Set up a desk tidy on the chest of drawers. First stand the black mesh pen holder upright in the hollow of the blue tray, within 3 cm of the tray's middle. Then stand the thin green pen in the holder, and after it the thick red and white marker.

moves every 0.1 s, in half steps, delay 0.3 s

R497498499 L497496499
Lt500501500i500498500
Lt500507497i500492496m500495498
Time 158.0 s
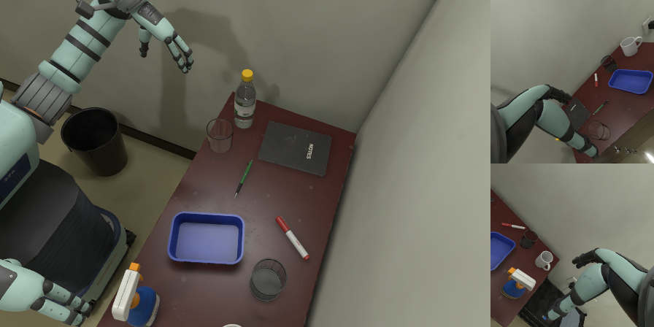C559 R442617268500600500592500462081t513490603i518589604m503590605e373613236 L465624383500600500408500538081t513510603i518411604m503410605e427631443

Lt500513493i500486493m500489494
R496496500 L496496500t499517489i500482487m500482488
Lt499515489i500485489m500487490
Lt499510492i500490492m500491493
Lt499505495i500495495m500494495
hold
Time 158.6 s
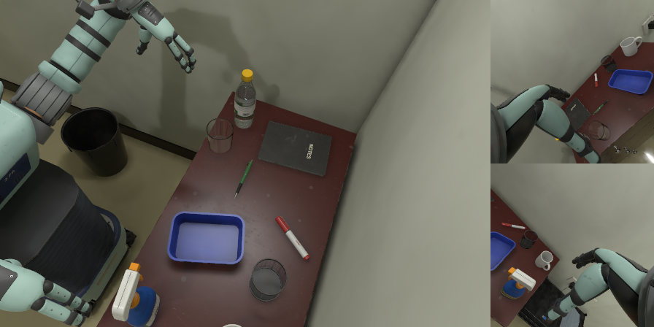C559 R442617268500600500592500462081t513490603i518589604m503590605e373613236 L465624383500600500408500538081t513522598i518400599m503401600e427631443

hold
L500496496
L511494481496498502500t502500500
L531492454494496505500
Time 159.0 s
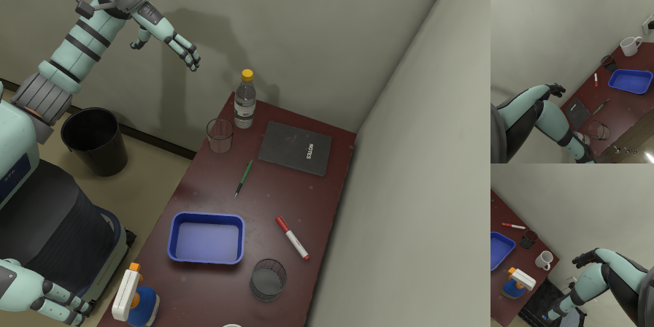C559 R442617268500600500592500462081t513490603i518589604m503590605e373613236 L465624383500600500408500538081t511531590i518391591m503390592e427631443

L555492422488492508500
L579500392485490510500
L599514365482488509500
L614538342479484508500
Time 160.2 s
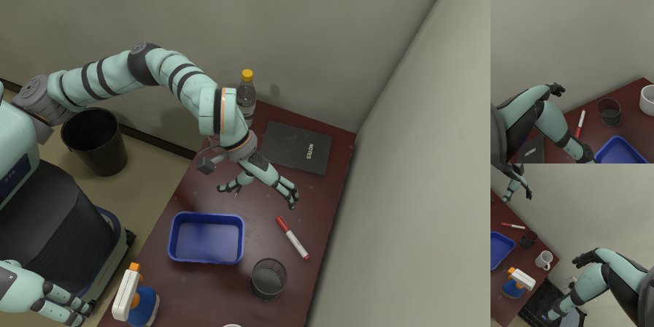C559 R442617267500600500592500462081t513490603i518589604m503590605e372613236 L515653312489595472402494518081t513531589i518390590m503389591e454634386

L505562464
L500526487
hold
hold
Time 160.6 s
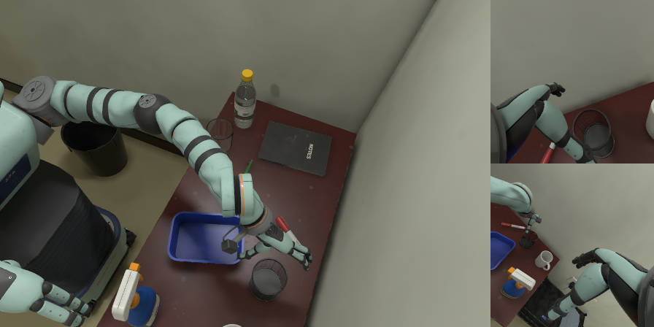C559 R442617267500600500592500462081t513490603i518589604m503590605e372613236 L524681291494594467401498514081t513531589i518390590m503389591e456649367

hold
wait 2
L494494505
hold
hold
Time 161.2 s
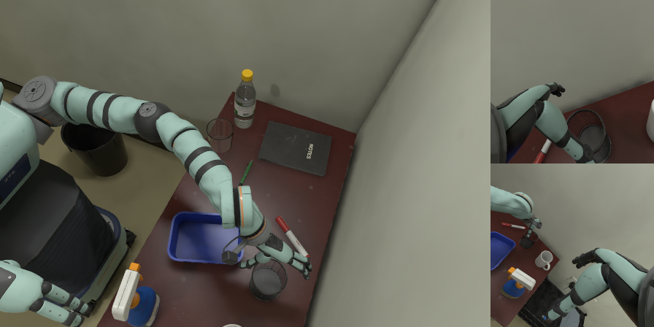C559 R442617267500600500592500462081t513490603i518589604m503590605e372613236 L525684289495594466401499513081t513531589i518390590m503389591e456651366

L495496503
hold
Lt500498502i500502502m500502502
L496502502t500493506i500507506m500508506
L496512502t500488509i500511509m500512509
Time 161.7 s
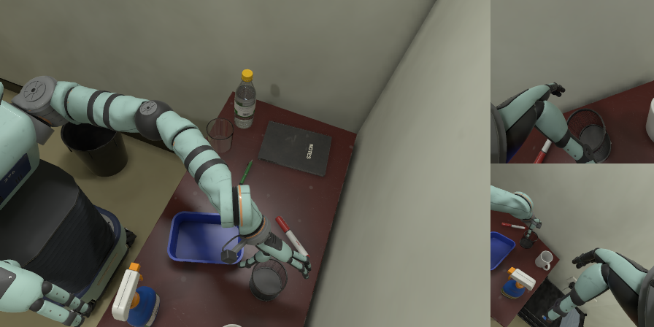C559 R442617267500600500592500462081t513490603i518589604m503590605e372613236 L524684290495594466401500513081t513531589i518390590m503389591e456651367

L495524503t500492506i500502501m500501500
L495536504501498497500t500503497i500502501m500501500
L497540504t500501499i500504502m500504502
L496538502500500500500t500497502i500504503m500504503
L495530503t500497502i500504503m500504503
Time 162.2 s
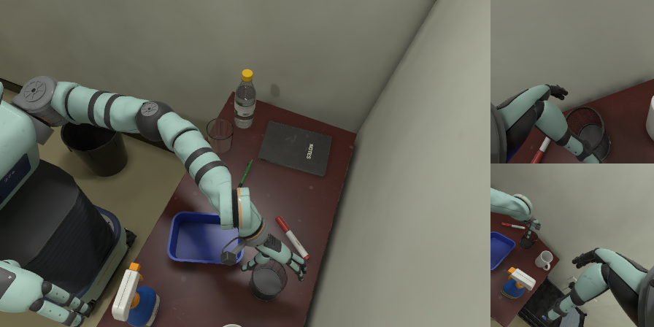C559 R442617267500600500592500462081t513490603i518589604m503590605e372613236 L524687289495594466401499513081t513522597i518398597m503398598e457653367

L496518502t499497502i500502502m500502502
L496508502t500497502i500501500m500499500
Lt500491504i500507503m500503501
Lt500501499i500501500m500501501
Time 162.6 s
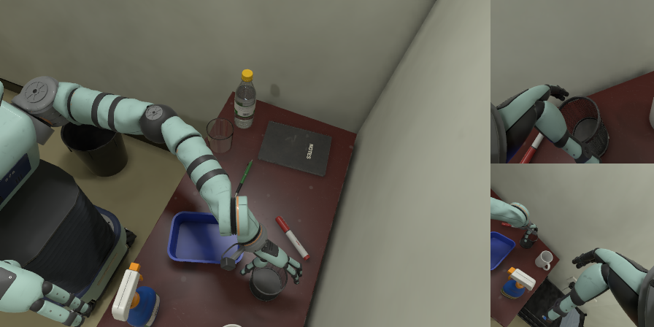C559 R442617267500600500592500462081t513490603i518589604m503590605e372613236 L524696290496594466401500513081t513522597i518401598m503400598e458656368

Lt500499500m500501500
Lt500504499i500498500m500500501
Lt500496503i500504504m500506504
Lt500490505i500510506m500511506
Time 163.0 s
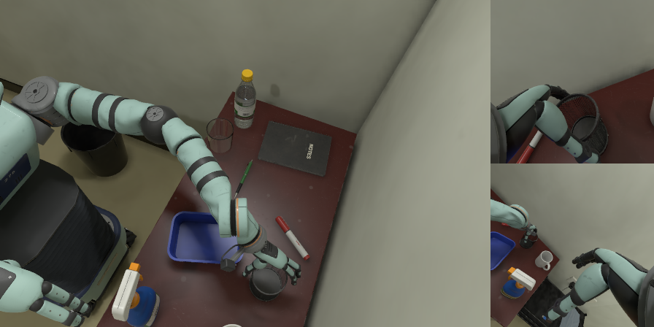C559 R442617267500600500592500462081t513490603i518589604m503590605e372613236 L524698289496594466401500513081t513516600i518405600m503402600e458657368

Lt500489505i500513505m500512504
Lt500488504i500514503m500512502
Lt500501500i501500500m500511500
Lt500501499i500496499m500513500
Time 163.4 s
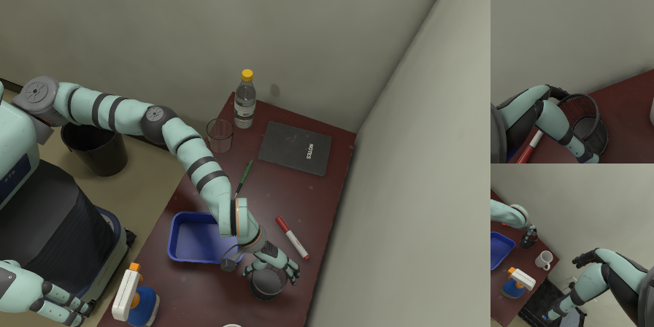C559 R442617267500600500592500462081t513490603i518589604m503590605e372613236 L524698289496594466401500513081t513516601i518406602m503406603e458657368

Lm500513500
Lt500493502i499512502m500499500
Lt500483504i500516503m500499500
Lt500477505i500518503m500501500
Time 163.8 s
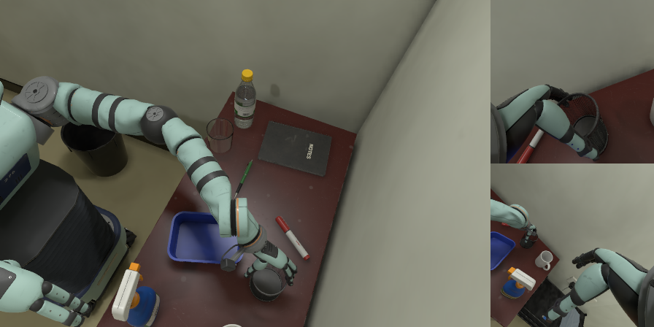C559 R442617267500600500592500462081t513490603i518589604m503590605e372613236 L524698289496594466401500513081t513514602i518410604m503419605e458657368

Li500510502m500505500
Lt501484503i499510502m500506500
Lt501486503i499512502m500507500
hold
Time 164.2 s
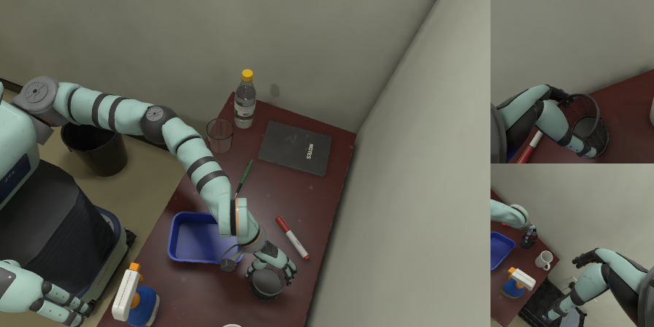C559 R442617267500600500592500462081t513490603i518589604m503590605e372613236 L524698289496594466401500513079t512509603i518417605m503419605e458657368

hold
L497492504
L497486504
L496472502
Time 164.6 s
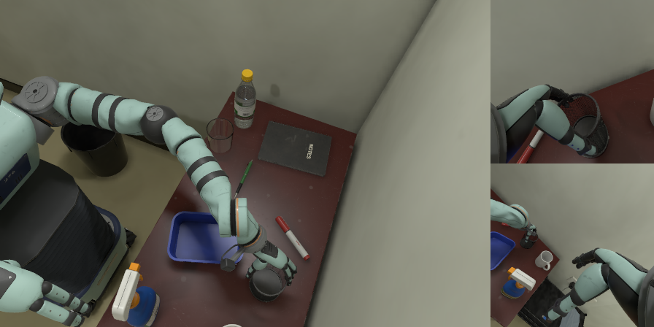C559 R442617267500600500592500462081t513490603i518589604m503590605e372613236 L524697289496594466401500513078t513509604i518417605m503420605e458657368

L495460503
L490448507500502500500
L483444511500504500500
L470452521500508500500
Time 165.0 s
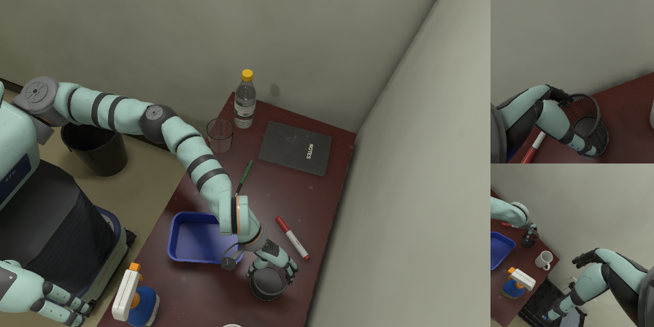C559 R442617267500600500592500462081t513490603i518589604m503590605e372613236 L524694289496594466401500513078t513509603i518417605m503420605e458656368

L458462532500514500500
L442474542500520500500e508484576
L431484550500522500500e505486587
L424492555501524502500e500494587
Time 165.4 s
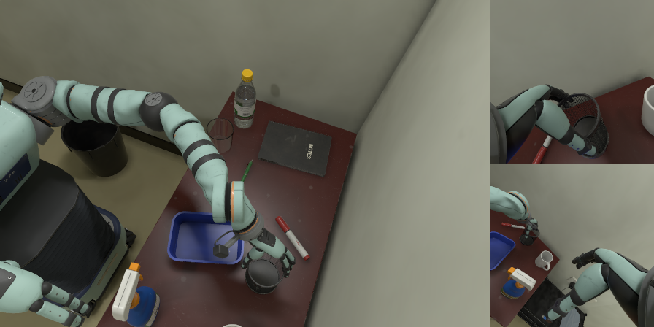C559 R442617267500600500592500462081t513490603i518589604m503590605e372613236 L520684293495594467402500517078t513509603i518417605m503420605e458651373

L423496556501526502500e497502584
L424498555501526502500e491500578
L427498551502526504500
L435498545502522504500
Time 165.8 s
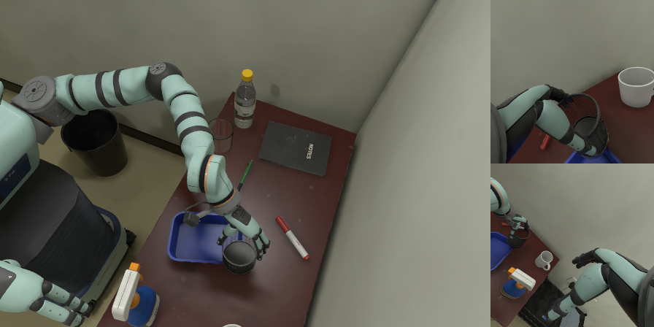C559 R442617267500600500592500462081t513490603i518589604m503590605e372613236 L505681303490594468406501534078t513509603i518417605m503420605e459647393

L447502537501518502500
L463502525499514503500
L478502515
L489500505501504502500
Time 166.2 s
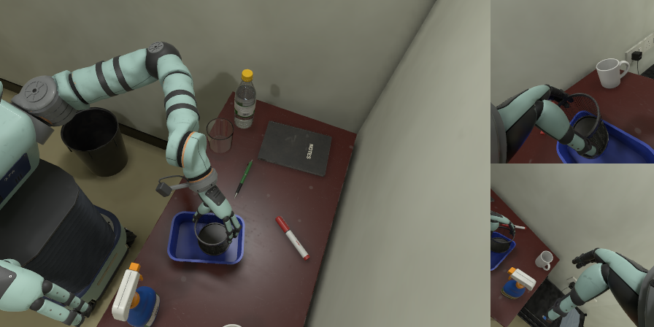C559 R442617268500600500592500462081t513490603i518589604m503590605e372613236 L490682314485594470413501549078t513509603i518417605m503420605e456647409

hold
L496496500
hold
L498496501
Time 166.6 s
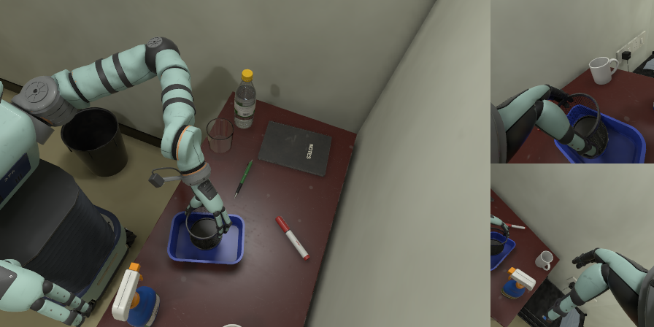C559 R442617267500600500592500462081t513490603i518589604m503590605e372613236 L486683316482594471416500554078t513509603i518417605m503420605e455647414

L498502501
L498512501
L500524500
L500534500
L498538501
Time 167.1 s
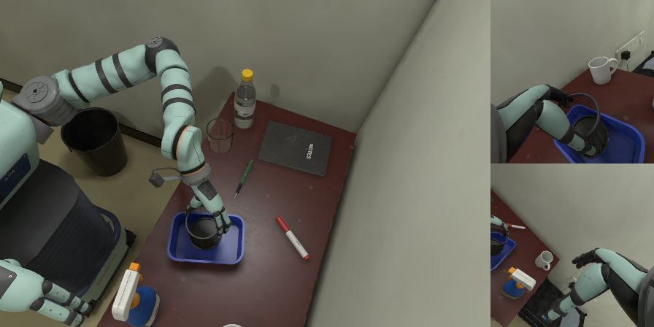C559 R442617267500600500592500462081t513490603i518589604m503590605e372613236 L486683317482594471416500554078t513509603i518417605m503420605e455647414

L496536502
L496528502
L498520501
L498512501
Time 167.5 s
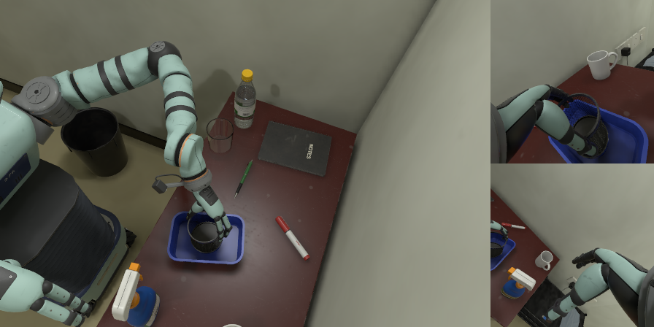C559 R442617267500600500592500462081t513490603i518589604m503590605e372613236 L486691316482594471416500554078t513509603i518417605m503420605e455651414

L498504501
L497500499t499485503i499510502m501505501
hold
hold
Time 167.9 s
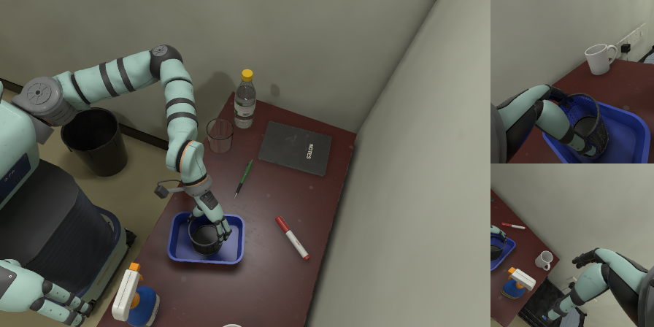C559 R442617267500600500592500462081t513490603i518589604m503590605e372613236 L486696317482594471416500554078t513509603i518417605m503420605e456653415

L498496501
hold
hold
hold
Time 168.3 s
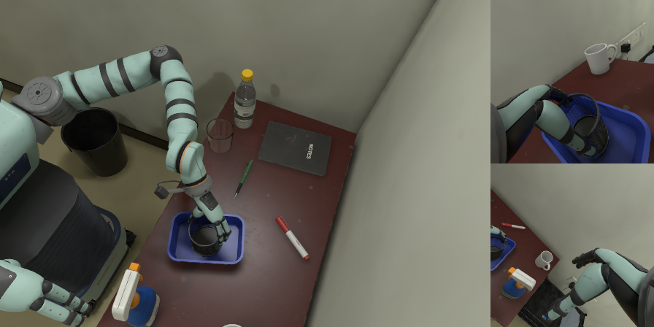C559 R442617267500600500592500462081t513490603i518589604m503590605e372613236 L486697317482594471416500554079t512509603i517416605m504419606e456654415

L499496498t501485503i500512502m500506500
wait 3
Lt501492502i499506501m500503500
Lt500499500i500501500m500501500
Lt500501500i500499500m500499500
Lt500501500i500498500m500498500
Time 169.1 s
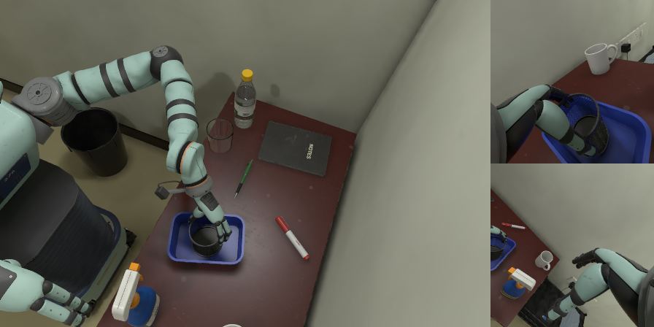C559 R442617267500600500592500462081t513490603i518589604m503590605e372613236 L487697316482594471416500554078t512509603i518417605m504420606e456654414

Lt500501500m500497500
Lt500501500i500499500m500497500
Lt500505498i500495498m500491499
Lt501506496i500492496m500490497
Li500492496m500491497
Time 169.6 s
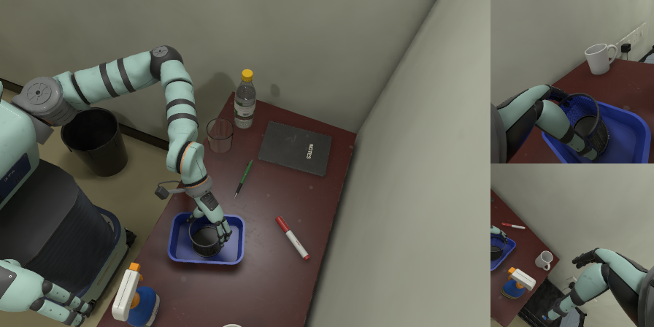C559 R442617267500600500592500462081t513490603i518589604m503590605e372613236 L487697316482594471416500554081t512513602i518412604m503417606e456654414

Lt501500499i500497498
hold
Lt500497502i500502501
Li500501501
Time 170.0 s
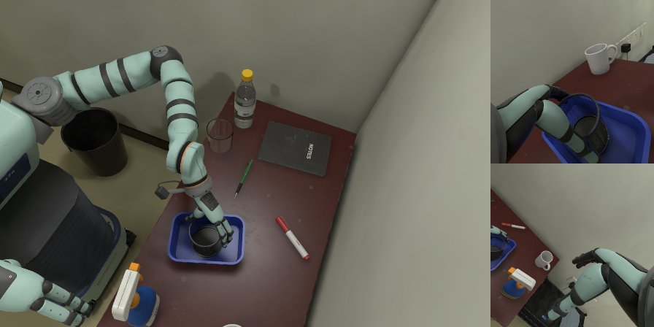C559 R442617267500600500592500462081t513490603i518589604m503590605e372613236 L487697316482594471416500554081t513520599i518405601m503407603e456654414

Lt500499500
hold
hold
L497486499
L496470502
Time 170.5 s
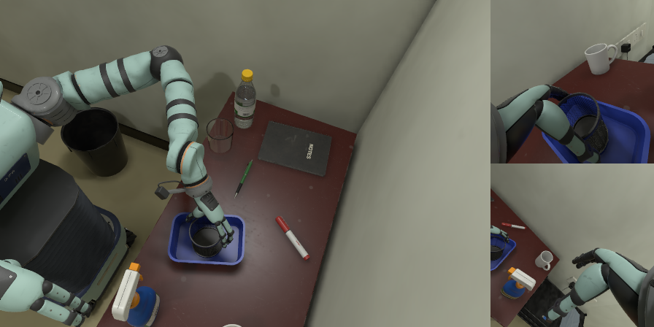C559 R442617267500600500592500462081t513490603i518589604m503590605e372613236 L487697316482594471416500554081t513516601i518406602m503406603e456654414

L496452502
L496442502
L498446501
L497462499
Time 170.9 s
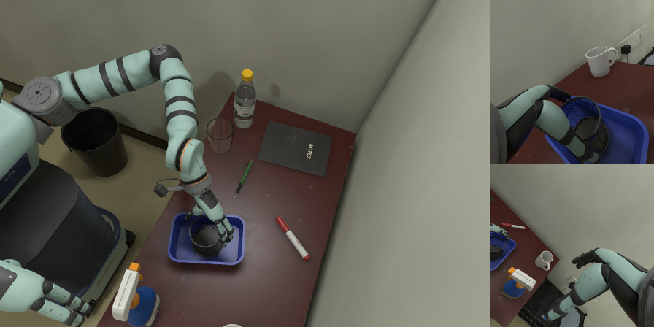C559 R442617267500600500592500462081t513490603i518589604m503590605e372613236 L486693316482594471416500554081t513515601i518406602m503406603e456652414

L497480499
L498492501498500501500
hold
hold
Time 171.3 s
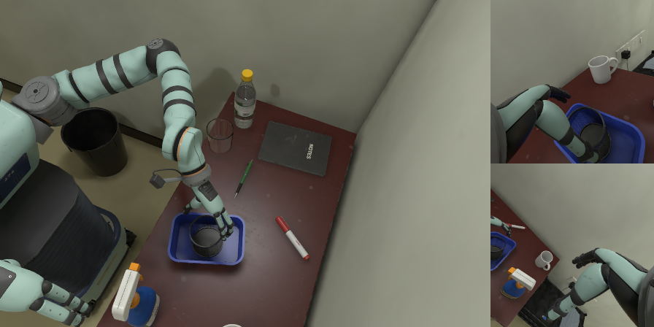C559 R442617267500600500592500462081t513490603i518589604m503590605e372613236 L486683316482594471416500554081t513515601i518406602m503406603e455648414

hold
Lt500499500i499501500m500506501
Lt500498501i498502501m500526498
Lt500497502i496504502m501547483
Lt500495503i496504502m502550465
